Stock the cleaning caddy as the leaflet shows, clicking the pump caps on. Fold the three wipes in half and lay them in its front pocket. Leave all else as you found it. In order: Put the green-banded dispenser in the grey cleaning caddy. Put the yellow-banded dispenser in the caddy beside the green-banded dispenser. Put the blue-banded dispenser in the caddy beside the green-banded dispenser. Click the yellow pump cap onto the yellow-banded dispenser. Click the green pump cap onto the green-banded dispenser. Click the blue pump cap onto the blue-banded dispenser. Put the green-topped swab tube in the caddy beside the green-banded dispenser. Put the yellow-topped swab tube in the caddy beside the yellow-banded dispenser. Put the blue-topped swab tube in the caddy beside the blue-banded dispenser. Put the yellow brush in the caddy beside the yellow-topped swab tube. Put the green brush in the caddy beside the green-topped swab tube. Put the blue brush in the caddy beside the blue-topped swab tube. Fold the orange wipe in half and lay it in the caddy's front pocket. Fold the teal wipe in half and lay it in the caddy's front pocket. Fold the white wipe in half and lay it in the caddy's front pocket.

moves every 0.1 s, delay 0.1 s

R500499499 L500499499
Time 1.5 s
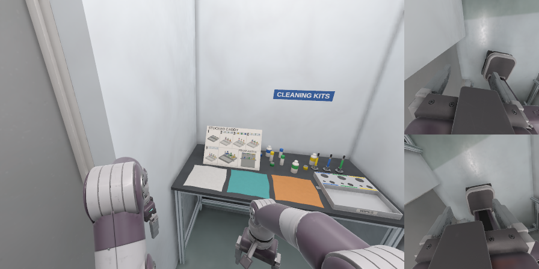C522 R541652338501600501587500451094e548561277 L445647370500600500588500452094e461553313 E529522

E492510
E473534
E447567
E423598
E408617
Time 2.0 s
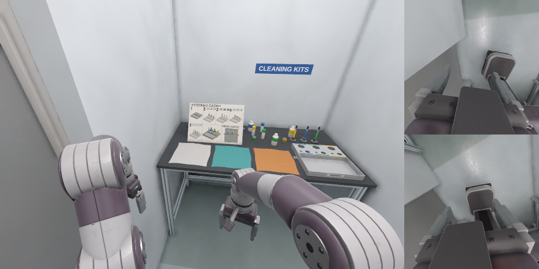C532 R525648344500600500593500464094e541557285 L426644362500600500594500465094e450550308 E521532

E406620
E418605
E442574
hold
hold
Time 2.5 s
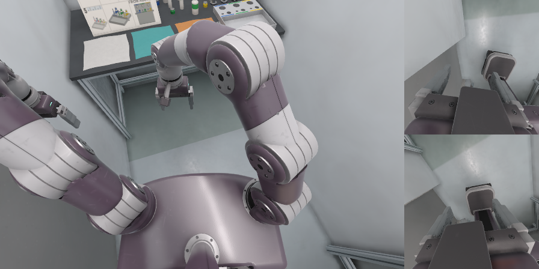C564 R474637351500600501600500506094e513546303 L376633325500600500600500507094e421539286 E496564

hold
hold
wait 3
R502498499 L502497499
R502494499e500495500 L502493499e500495500
R501488499e500488500 L501488499e499488500
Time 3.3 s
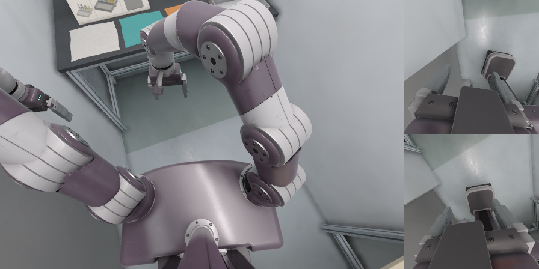C566 R471637350500600501600500509094e512546304 L374632322500600500599500510094e420538284 E494566

R501482499e499483501 L501482499e499483501
R501478499e500480500 L501478499e500480500
R501474499e501478499 L501473499e501479499
R501474499e501479499 L501473499e501479499
R501478499e500480500 L501477499e500480500
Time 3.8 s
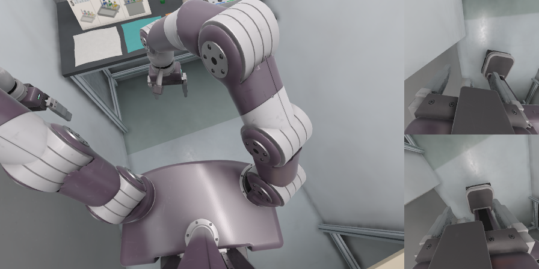C566 R471635350500600501600500509094e512545304 L374631322500600500599500510094e420538284 E494566

R501479499e499481501 L501479500e499480501
R501479499e500480500 L501479500e499480501
R501480499e499481501 L501480499e499480501
R501480499e499481501 L501480498e499480500
R501479500e500480500 L501478499e500480500
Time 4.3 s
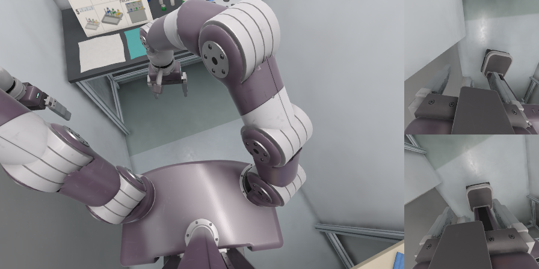C566 R471635350500600501600500509094e512545304 L374631322500600500599500510094e420538284 E494566

R501478500e500480500 L501478499e500480500
R501479499e500480500 L501479499e500480500
R501480499e500481500 L501480499e499480501
R501480499e500480500 L501479499e499480501
R501478499e500479500 L501478499e500480500
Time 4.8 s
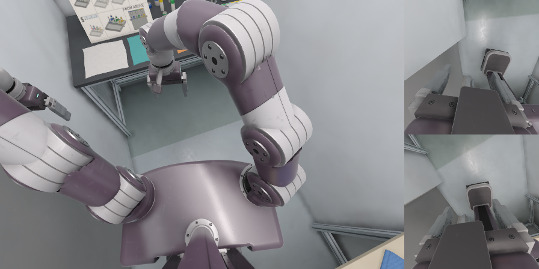C566 R471635350500600501600500509094e512545304 L374631322500600500599500510094e420538284 E494566

R502479499e500480500 L502479499e500480500
R502481499e500481500 L502480499e499480501
R501483499e498481501 L501483499e498481502
R501488499e498485502 L501488499e497485502
R501494499 L501494499
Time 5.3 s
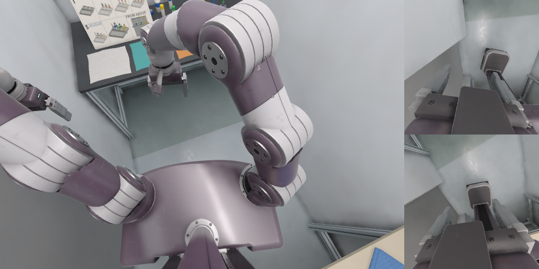C566 R471636350500600501600500509094e512546304 L374632322500600500599500510094e420538284 E494566

hold
hold
hold
hold
hold
B502499501
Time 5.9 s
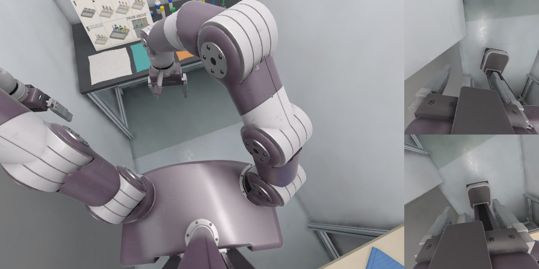C566 R471637350500600501600500509094e511546304 L374633322500600500599500510094e420538284 E494566

B508498502
B514496503
B521494505
B527492506
B533490508
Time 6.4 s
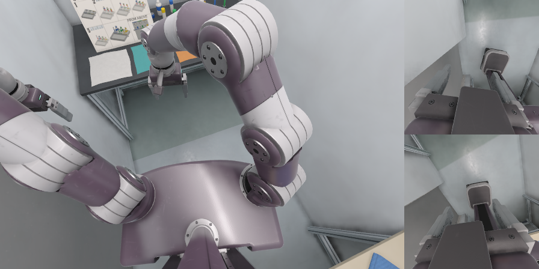C566 R471637351500600501600500509094e512546305 L374632322500600500599500510094e420538286 E494566

B538489509
B544488510
B549486511
B553485513
B557484514
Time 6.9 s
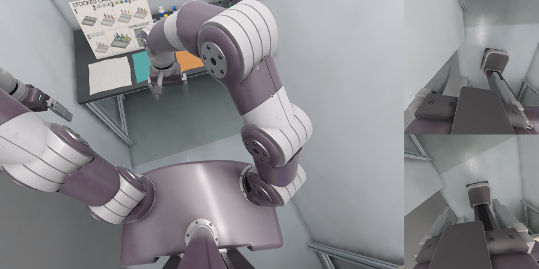C566 R471637351500600501600500509094e512546305 L374632322500600500599500510094e420538285 E494566

B560483514
B563482515
B565482516
B567482516
B568481516
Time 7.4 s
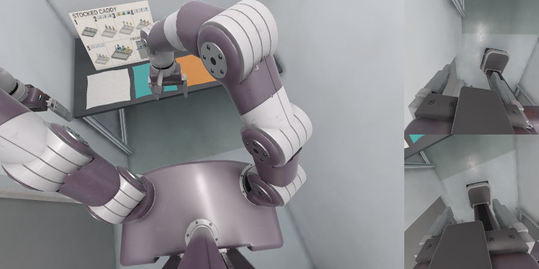C566 R471637351500600501600500509094e511546304 L374632322500600500599500510094e420538285 E494566

B568481516
B568481516
B567481515
B565481515
B563482515
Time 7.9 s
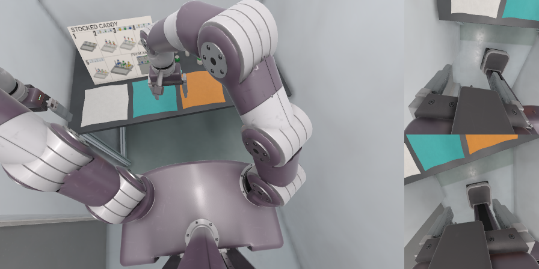C566 R471637350500600501600500509094e511546304 L374633322500600500599500510094e420538284 E494566

R501499498 B560483515
B557484514
B553485512
B549487511
B544488511
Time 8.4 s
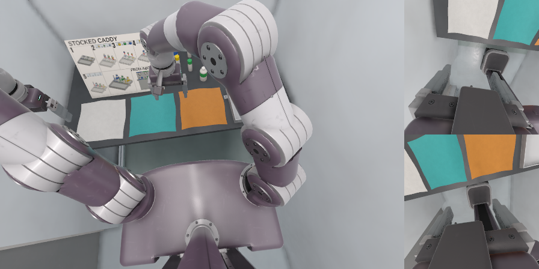C566 R471637350500600501600500509094e511546303 L373633322500600500599500510094e420538284 E494566

B539489510
B534490508
B528492506
B521494505
B514496503
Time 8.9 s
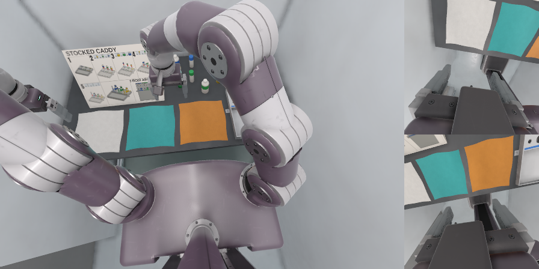C566 R471637350500600501600500509094e511546303 L374633321500600500599500510094e420538283 E494566

B508497502
hold
hold
hold
hold
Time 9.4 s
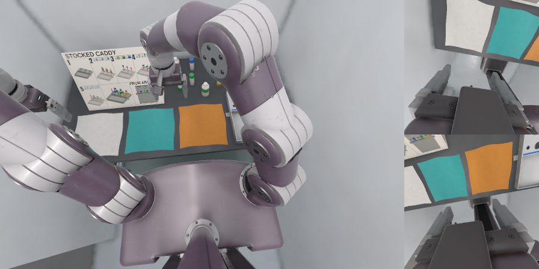C566 R471637350500600501600500509094e511546304 L374632322500600500599500510094e420538284 E494566

hold
B502500500
B509502500
B519504501
B530505501
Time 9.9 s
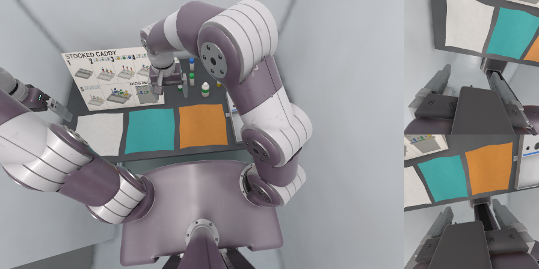C566 R471637351500600501600500509094e511546306 L374632322500600500599500510094e419538286 E494566

B540507501
B549509501
B555510501
B559511501
B561511502
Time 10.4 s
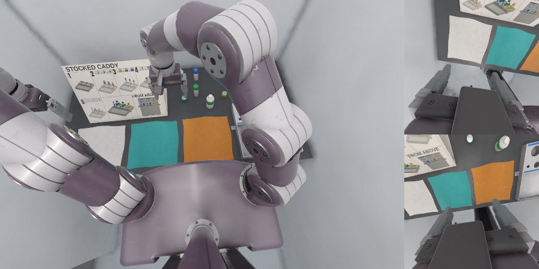C566 R471637351500600501600500509094e511546304 L373632322500600500599500510094e419538285 E494566

B560511502
B557511501
B552510501
B546508501
B537507501
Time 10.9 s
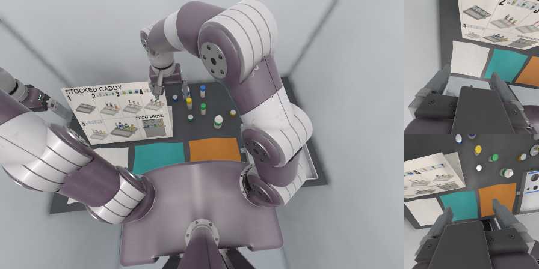C566 R471637350500600500600500509094e512546303 L374633321500600500599500510094e420538283 E494566

B527505501
B515503500
hold
hold
hold
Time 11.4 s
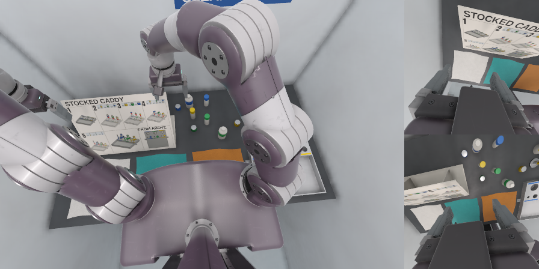C566 R471637349500600500600500509094e512545302 L374633321500600500599500510094e421538282 E494566

hold
hold
hold
hold
hold
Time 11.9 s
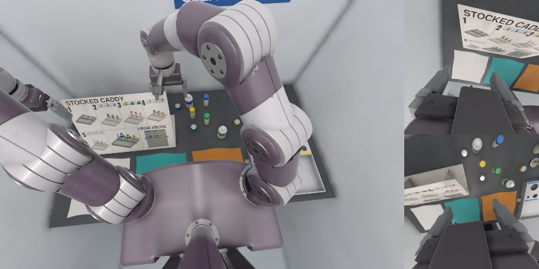C566 R471637350500600500600500509094e512546304 L374633322500600500599500510094e420538284 E494566

hold
hold
R508503499
R515506498
R523509497
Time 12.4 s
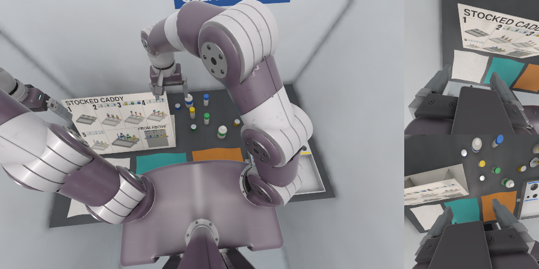C566 R472637350500600501600500509094e512546304 L374632322500600500599500510094e420538285 E494566

R530512496
R537515495
R541517495
R541520496
R539522496500498499494
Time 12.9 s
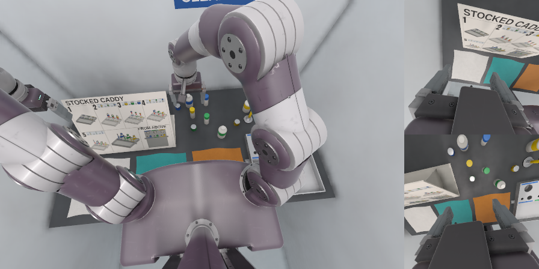C566 R489645348500600501600500509094e519543304 L374632322500600500599500510094e420538284 E494566

R535526496500495499500
R531531496500492500495
R529534496500490500500
R529535496501489500495
R529535497501489500500
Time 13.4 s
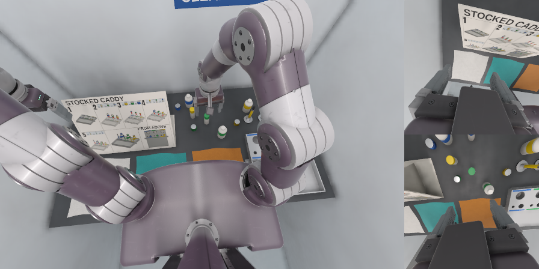C566 R507661346500600500598500520083e524547310 L373632322500600500599500510094e419538285 E494566

R529534497500489499496
R526531497500490499500
R523527497501492500500
R518521497501494500500
R512515498501496500500
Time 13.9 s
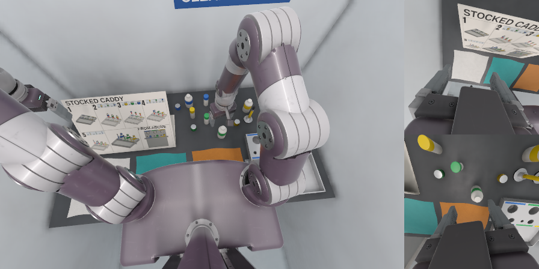C566 R521679345500600500592501538074e528557320 L373632322500600500599500510094e419538284 E494566

R507508499
R503501500500499499497
R501499499500499499497
hold
hold
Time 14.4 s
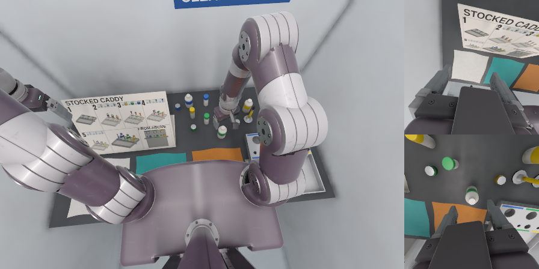C566 R524683344500600500591500542071e529560323 L373632322500600500599500510094e419538284 E494566

hold
hold
hold
R502499499
hold
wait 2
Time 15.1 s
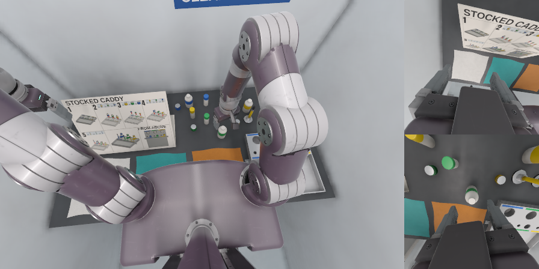C566 R525683344500600500591500543071e530559323 L373632322500600500599500510094e419538284 E494566

R501504499
R501510499500500500497
R501517500
R501521500
R501525499
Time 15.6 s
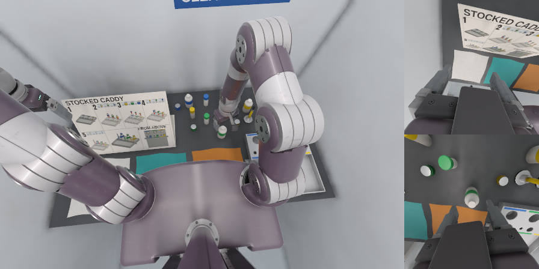C566 R525689345501600500591500542068e529563325 L373632322500600500599500510094e419538284 E494566

R502527499501500501495
R502526498
R501523499
R501518500
R501512499500501500500
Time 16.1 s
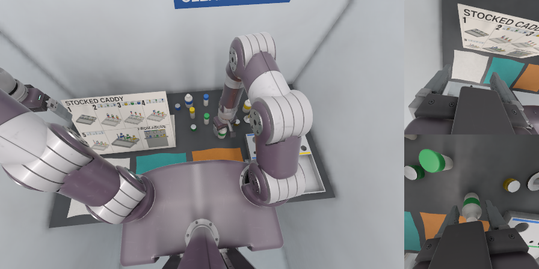C566 R525703344500600500590500543063e528576332 L373632322500600500599500510094e419538284 E494566

R501505499
R501501499
hold
hold
R501499500500500500465
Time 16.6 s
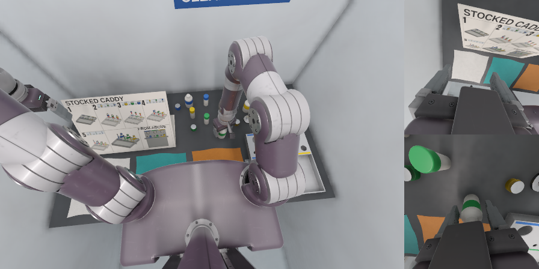C566 R525706344500600500591500542063e527579333 L373632322500600500599500510094e419538284 E494566

hold
hold
R501500499
hold
hold
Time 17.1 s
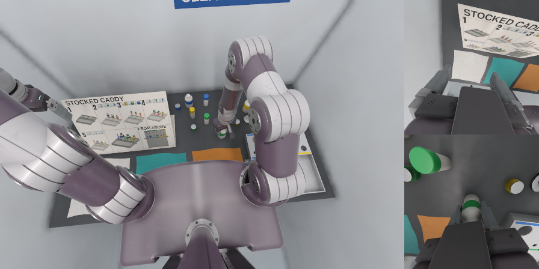C566 R525706344500600500591500542041e527579333 L373632322500600500599500510094e419538284 E494566

R501492498
R502484498
R503475498
R504468498
R507465497
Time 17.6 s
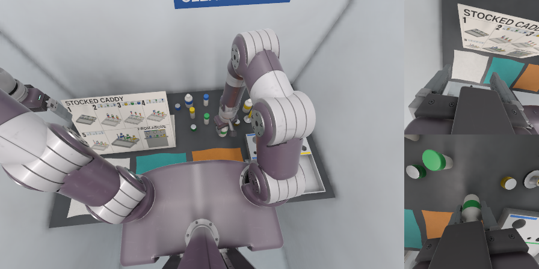C566 R526697344500600500591500542041e528573331 L373632322500600500599500510094e419538284 E494566

R513467497
R524479496
R536491495
R542497496500500500500
R544499495
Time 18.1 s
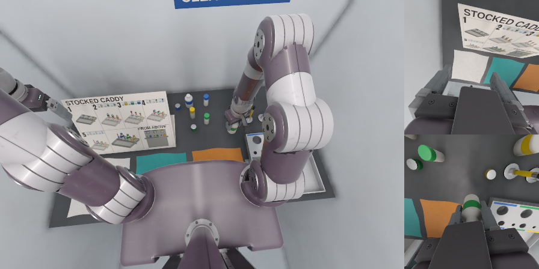C566 R538686342499600500591501542041e538561325 L373632322500600500599500510094e419538284 E494566

R544500494
R544500494
R544499495
R545499495
R545500495
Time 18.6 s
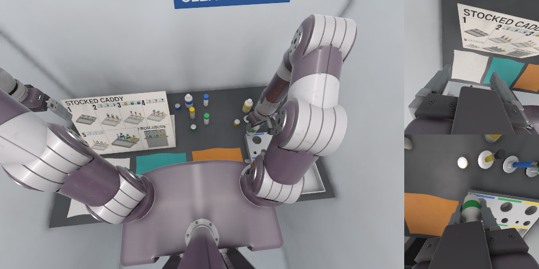C566 R561686340499600500591501542041e555561323 L373632322500600500599500510094e419538284 E494566

R544500495500500500500
R544499494
R543500494
R538504495
R532508496
